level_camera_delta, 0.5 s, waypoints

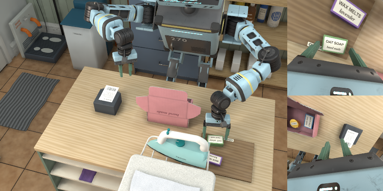R -132 1110 1194, -3 99 -14, -96 -7 -27, 34. L 299 1318 950, -4 96 -27, -99 -1 13, 95. Base. Camera 1363, -3 73 68, 100 4 0

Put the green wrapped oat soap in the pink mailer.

R500500500 L499519494500500500500
